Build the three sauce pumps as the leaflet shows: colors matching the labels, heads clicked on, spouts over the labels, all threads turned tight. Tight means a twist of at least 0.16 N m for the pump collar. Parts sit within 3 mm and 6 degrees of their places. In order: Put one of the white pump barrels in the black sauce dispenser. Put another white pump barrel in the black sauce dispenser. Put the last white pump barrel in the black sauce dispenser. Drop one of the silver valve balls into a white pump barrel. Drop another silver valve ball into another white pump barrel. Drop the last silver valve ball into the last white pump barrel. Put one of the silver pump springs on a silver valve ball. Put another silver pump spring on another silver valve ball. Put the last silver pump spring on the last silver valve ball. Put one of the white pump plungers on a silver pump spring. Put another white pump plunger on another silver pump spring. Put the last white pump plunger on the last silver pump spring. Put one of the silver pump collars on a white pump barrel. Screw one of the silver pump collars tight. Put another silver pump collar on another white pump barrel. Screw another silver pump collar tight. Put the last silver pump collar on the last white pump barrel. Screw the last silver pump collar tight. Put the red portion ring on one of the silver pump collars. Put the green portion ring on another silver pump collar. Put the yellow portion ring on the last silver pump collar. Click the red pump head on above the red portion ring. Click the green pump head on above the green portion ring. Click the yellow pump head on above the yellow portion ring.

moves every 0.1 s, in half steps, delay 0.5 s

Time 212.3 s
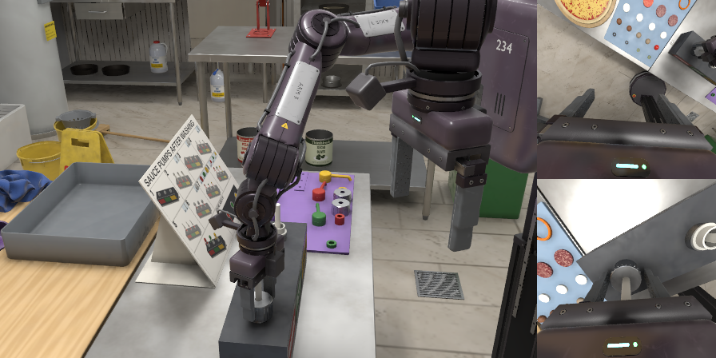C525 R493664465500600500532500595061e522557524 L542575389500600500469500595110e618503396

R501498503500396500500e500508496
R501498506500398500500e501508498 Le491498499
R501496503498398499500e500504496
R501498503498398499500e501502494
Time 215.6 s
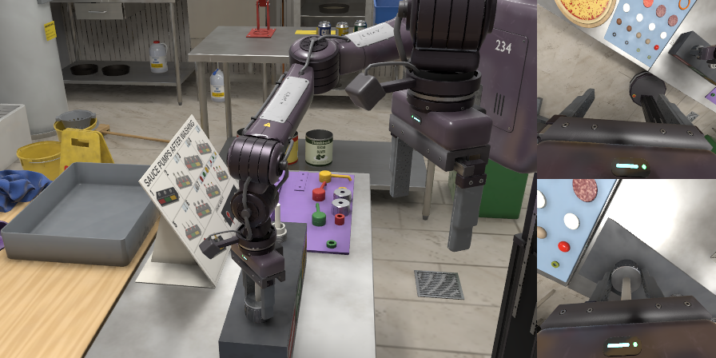C525 R493664464500600500465500594049e521569528 L542575389500600500469500595110e618503396

R502496504502604501500e506502490
R502496504500606500500e502498489
R502496504500606500500
R502496504500604500500e504502490
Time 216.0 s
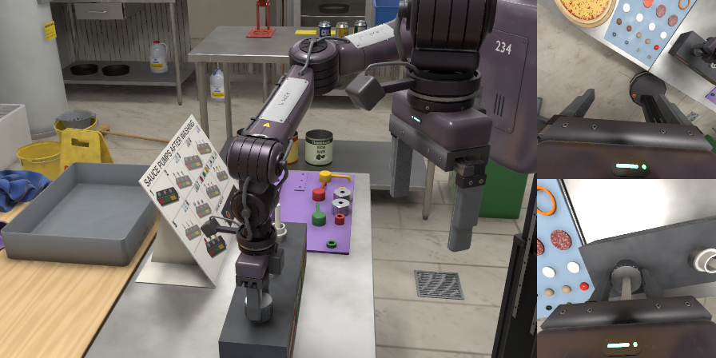C525 R493664464500600500551500586049e521569528 L542575389500600500469500595110e618503396

R502496504500604500500e503490488
R502494504500604500500
R504494505500606500500e503504492
R504494505500606500500e503500492
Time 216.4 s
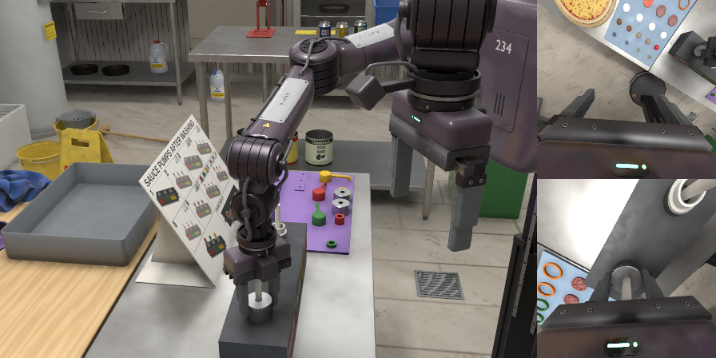C525 R493664464500600500597500523049e521570528 L542575389500600500469500595110e618503396

R504494505500604500500e504502490
R504494505500606500500
R502496504500588500490
R502496504500544500500
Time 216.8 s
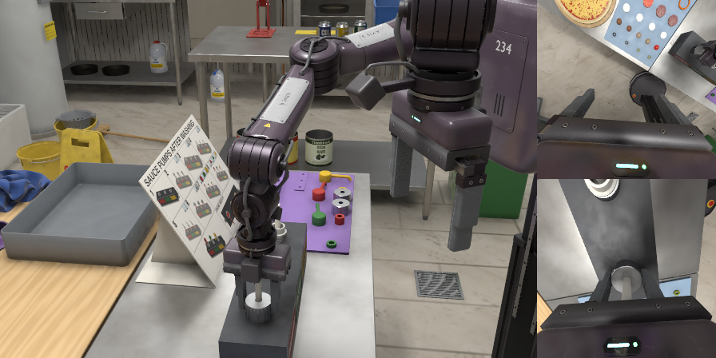C525 R493665464500600500590500456049e521570528 L542575389500600500469500595110e618503396

R501498503500516500500
hold
hold
hold
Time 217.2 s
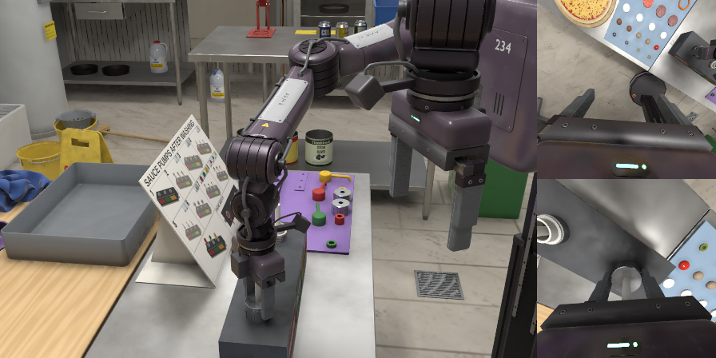C525 R493664465500600500535500406050e522571529 L542575389500600500469500595110e618502396

hold
R501498503499504502514
hold
R502498504500502500500
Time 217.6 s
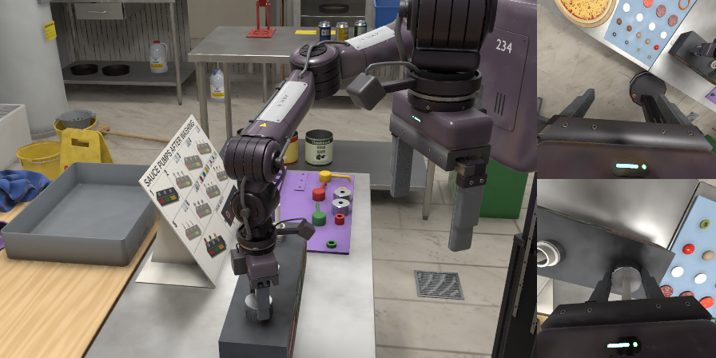C525 R493664465500600500525500403050e522572528 L542575389500600500469500595110e618503396

hold
R503488502500500500503
R503470502
R507446511500498500500e490470513
R517422525500494500500e480442532
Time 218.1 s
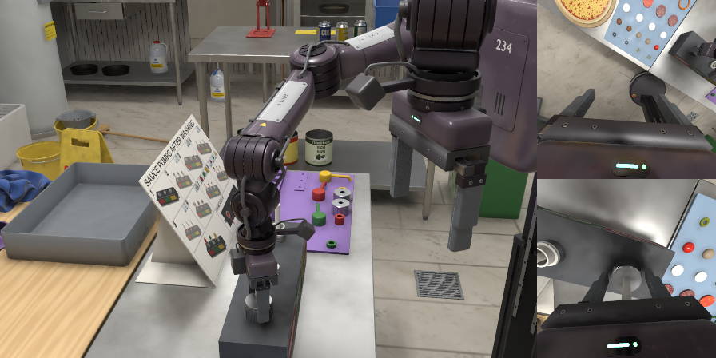C525 R493664465500600500524500403064e522572529 L542575389500600500469500595110e618503396

R532424548500488500500e477424556
R551450574500482500500e479430579
R562478590500480500500e488440584
R566500595501478498500e493468587
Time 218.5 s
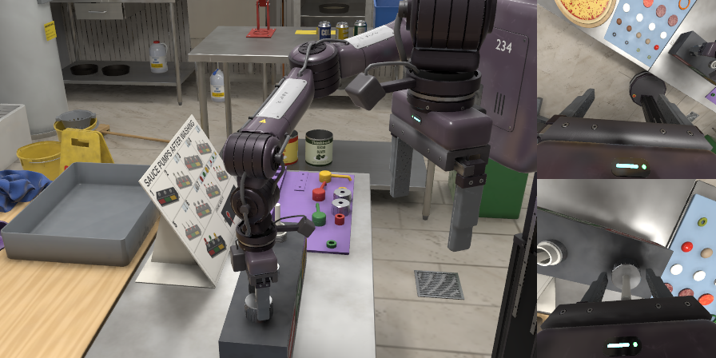C525 R493660465500600500524500403067e520568531 L542575389500600500469500595110e618502396

R564514594501478498500e498488586
R562522593501476498500
R561524592501476498500
R561526592500478500500
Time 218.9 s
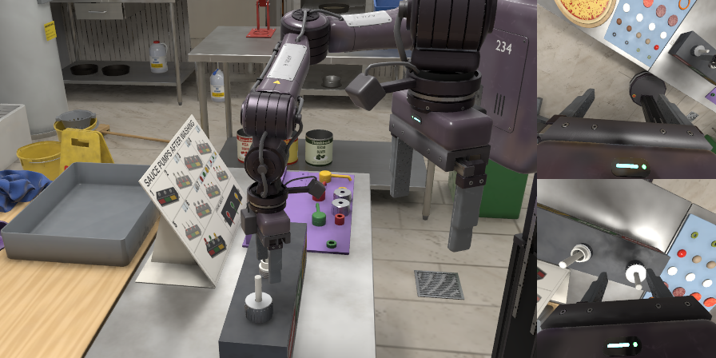C525 R503647479499600500536500407067e516553548 L542575389500600500469500595110e618502396

R560526594500478500500
R558526592501478498500
R555526593501478498500
R554526595500478500500
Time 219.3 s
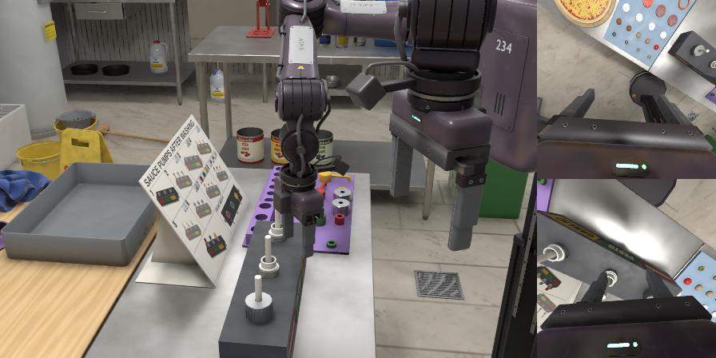C525 R516651499500600500552500414067e517552567 L542575389500600500469500595110e618503396

R554526595500478500500
R554528595500478500500
R551528595500478500500e576522594
R550526594500478500500e597528598
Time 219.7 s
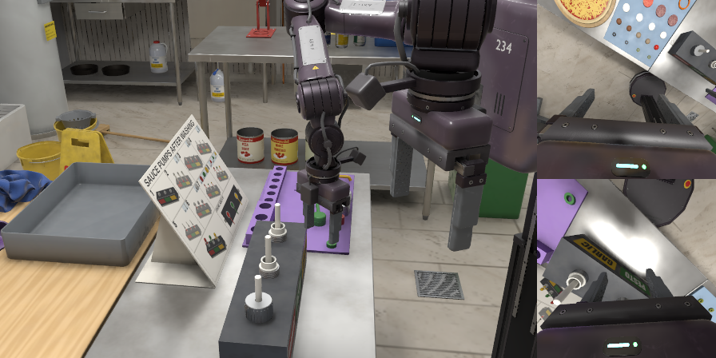C525 R527656517500600500564500423067e522555585 L542575390500600500469500595110e618503396

R549526596500478500500e615520595
R547526600500478500500
R544526600500476500500
R538526601502476501500e629478550
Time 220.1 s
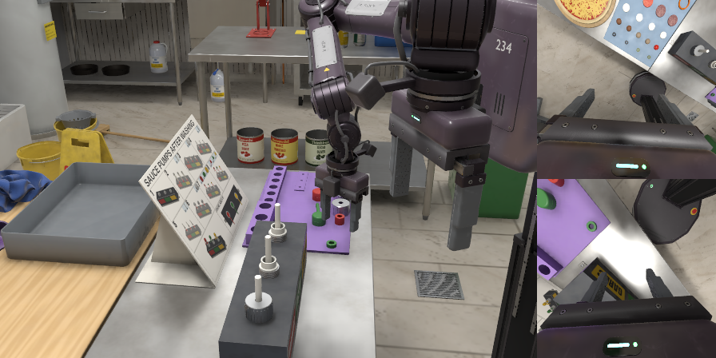C525 R539662537500600500576500435067e536559606 L542575390500600500469500595110e618503396

R534526604502476501500e619466529
R527526604500476500500e604464518
R516526604500478500500e580470507
R504526604500478500500e556476502
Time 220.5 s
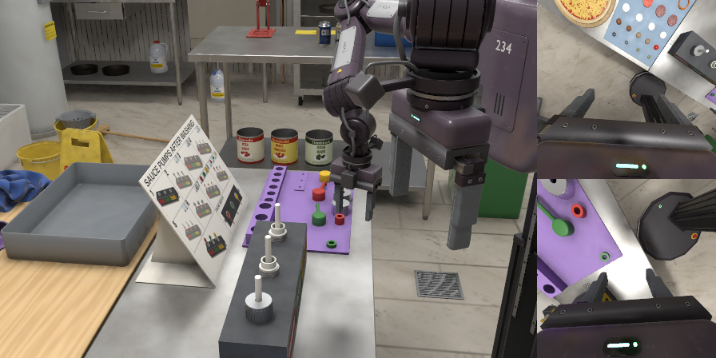C525 R550669561500600499587500451067e564561625 L542575390500600500469500595110e618503396

R484526601500476500500e526488500
R460524591500476500500e493504500
R449520567502480501500
R452514539502486501500
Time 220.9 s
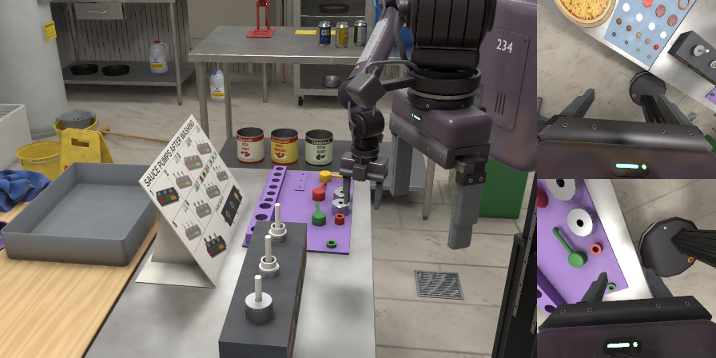C525 R555674582500600500593500464067e588553630 L542575390500600500469500595110e617503396

R469508516
R488502504500498500500
R501498498
hold
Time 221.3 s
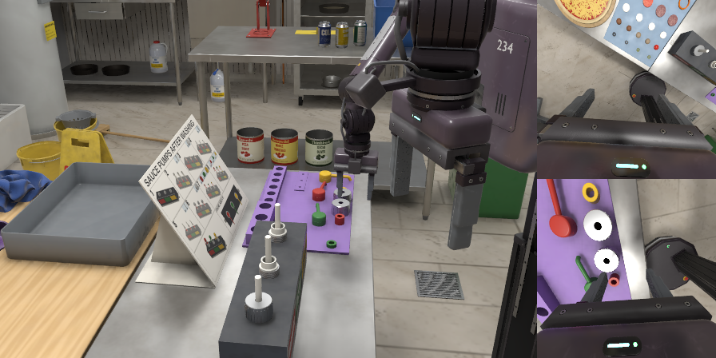C525 R549680603500600500598500481067e589553629 L542575390500600500469500595110e617503396

hold
hold
hold
R502500497
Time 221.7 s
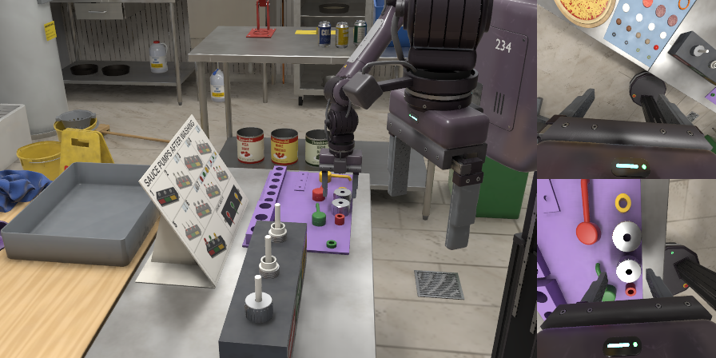C525 R544682606500600500599500486067e585554629 L542575390500600500469500595110e618503396

R503500495
hold
hold
hold
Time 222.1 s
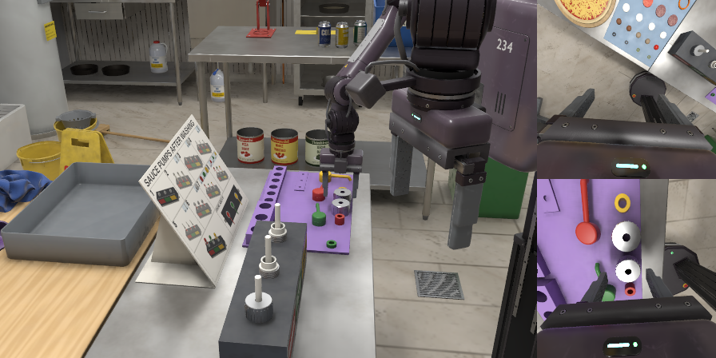C525 R544682606500600500599500485067e585554629 L542575390500600500469500595110e617503396

hold
hold
hold
hold
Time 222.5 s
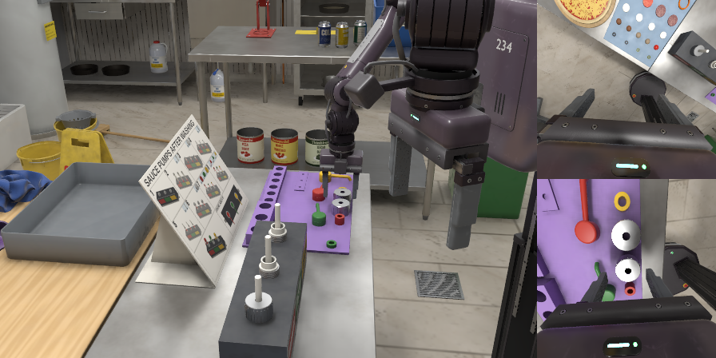C525 R544682606500600500599500485067e585554629 L542575390500600500469500595110e617503396

hold
R504508498
R506520499
R506532499
R503538499
R503534499
R503524499e468508494
R503512499e480504497
Re491502499
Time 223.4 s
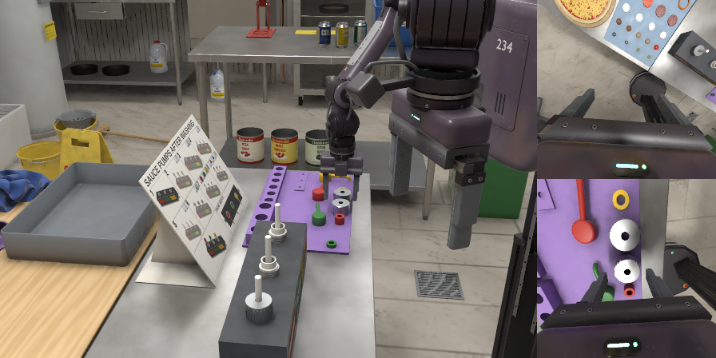C525 R544685605500600500599500485067e581555629 L542575390500600500469500595110e617503396

hold
R503498499502500501475
hold
hold
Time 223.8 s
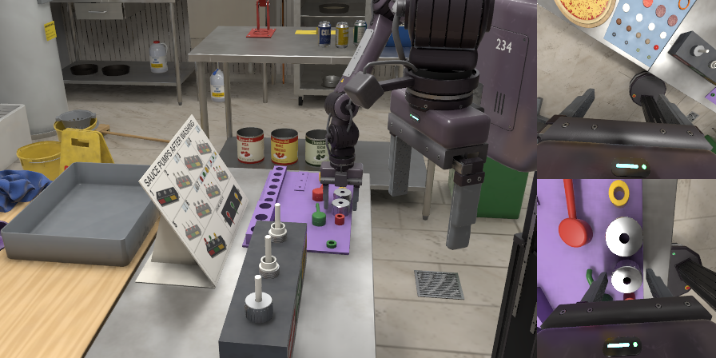C525 R544692605500600500599500485067e575557628 L542575390500600500469500595110e617502396

hold
hold
hold
hold
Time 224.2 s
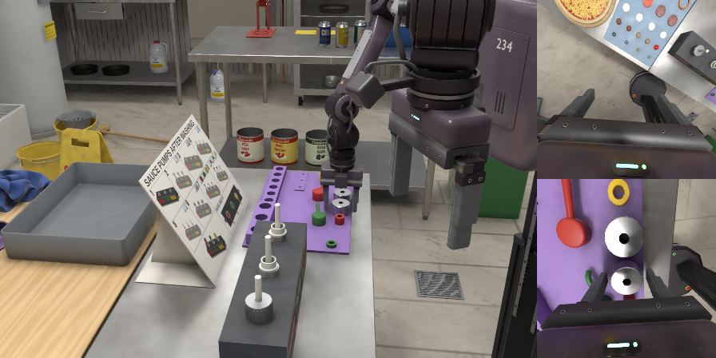C525 R544692605500600501599500485067e575557628 L542575390500600500469500595110e618502396

hold
hold
hold
R503482499
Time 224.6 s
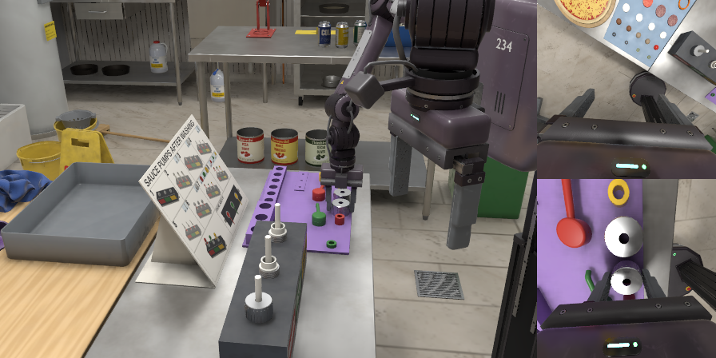C525 R544692605500600501599500485050e575557628 L542575390500600500469500595110e617502396

R500460496500498500500
R494436482499490502500
R490418468500478500500
R482416449500464500500
R474426432500454500500
R469436422500448500500
